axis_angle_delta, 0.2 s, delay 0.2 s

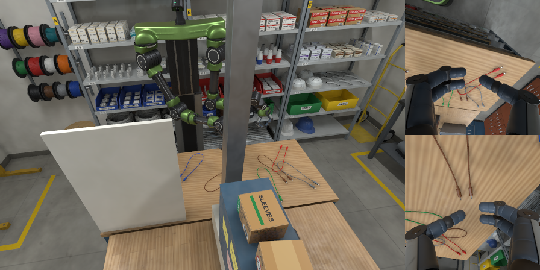R 510 229 121, -8 10 -99, -87 -49 2, 21, tips 0 -20 130, 12 18 130, -12 18 130. L 303 519 152, 22 4 -97, -17 99 0, 21, tips 0 20 130, 12 -18 130, -12 -19 130. Base. Camera 1507 -64 1113, -78 9 -63, 14 99 -3

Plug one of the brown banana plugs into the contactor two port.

right position: 0.1 0.5 -5.2; rotation: -0.21 -0.64 0.74 0.7; gripper: 2.2; thumb: 0.0 0.0 -0.1; index: 0.0 0.0 0.0; middle: 0.0 0.1 0.0
left position: 0.0 0.1 0.0; thumb: 0.0 0.0 0.0; index: 0.0 0.0 0.0; middle: 0.0 0.0 0.0
base: 0.0 0.0 0.0
